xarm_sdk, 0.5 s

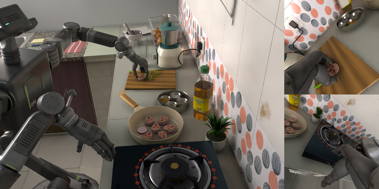R 433 -244 985, 0 0 -100, 100 0 0, 96, tips 15 -12 123, 21 106 124, 4 106 125, -13 107 122, -28 104 102. L 416 532 834, 0 -1 -100, -100 2 0, 25, tips 15 -19 124, 15 -74 125, 7 -44 74, -10 -40 66, -21 -39 59. Base. Camera 763 -860 1631, -21 81 -54, 98 20 -7
right.set_servo_cartesian([433.2, -243.7, 985.2, -179.9, 0.0, 90.0])
right.set_gripper_position(850)
right.move_thumb(14.9, -12.0, 123.1)
right.move_index(21.1, 105.6, 124.2)
right.move_middle(3.9, 106.3, 125.3)
right.move_ring(-12.6, 106.7, 121.6)
right.move_little(-28.2, 104.3, 102.2)
left.set_servo_cartesian([416.4, 532.4, 834.0, 179.8, -0.3, -91.4])
left.set_gripper_position(223)
left.move_thumb(15.2, -18.8, 124.2)
left.move_index(15.1, -74.1, 125.3)
left.move_middle(6.6, -43.9, 73.8)
left.move_ring(-9.7, -40.3, 65.8)
left.move_little(-21.1, -39.4, 59.1)
base.move(0.0, 0.0, 0.0)

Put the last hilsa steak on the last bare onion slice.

right.set_servo_cartesian([433.3, -243.5, 985.1, -179.9, 0.0, 90.0])
left.set_servo_cartesian([416.7, 532.1, 829.3, 179.9, -0.3, -91.4])
left.set_gripper_position(51)
left.move_thumb(15.1, -25.2, 123.4)
left.move_index(14.9, -66.3, 124.7)
left.move_middle(6.6, -43.9, 70.6)
left.move_ring(-9.7, -40.3, 62.7)
left.move_little(-21.1, -39.4, 57.1)
base.move(0.0, 0.1, 0.0)
